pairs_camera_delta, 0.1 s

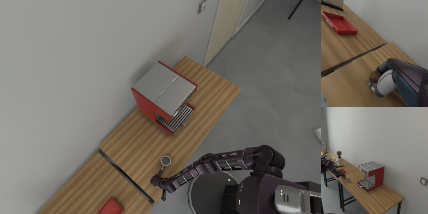R -35 518 1195, 0 53 85, -90 -38 23, 0, tips 14 33 100, 18 42 103, 4 36 99, -10 48 100, -23 51 92. Base. Camera 2134, -6 -43 -90

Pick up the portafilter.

position x=+0 y=-4 z=-6 rotation rx=-8.9 ry=-3.9 rz=+2.4 thumb thumb_x=+4 thumb_y=+28 thumb_z=-16 index index_x=-3 index_y=-25 index_z=-14 middle middle_x=+0 middle_y=-2 middle_z=+1 ring ring_x=+0 ring_y=-2 ring_z=+0 little little_x=+1 little_y=-5 little_z=-1 | base forward=+0 left=+0 turn_left=+0.0
